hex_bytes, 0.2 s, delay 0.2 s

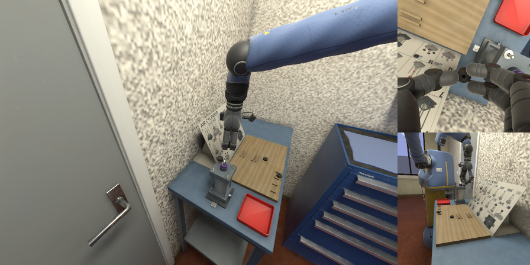R 134 400 503, 1 100 2, -23 2 -97, 11, tips 0 -19 159, 15 13 160, -15 16 161. Base. Camera 619, 0 56 83, 100 0 0

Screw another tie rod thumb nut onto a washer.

7129FB7867FF80576FFFF800800800800800800800800800800800800
